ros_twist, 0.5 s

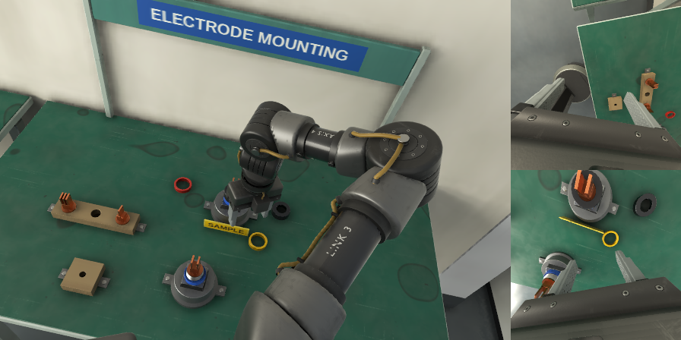R 465 -410 144, 0 1 -100, 17 -99 -1, 70. L 464 209 261, 0 0 -100, 71 -71 0, 110. Camera -1 -209 903, 60 -25 -76, -23 -96 14

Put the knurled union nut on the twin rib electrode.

right_twist: {linear: {x: 0.109, y: -0.166, z: -0.085}, angular: {x: -0.01, y: 0.00, z: 0.69}}
right_gripper: {position: 0.070}
left_twist: {linear: {x: 0.000, y: 0.000, z: 0.000}, angular: {x: 0.00, y: 0.00, z: 0.00}}
left_gripper: {position: 0.110}
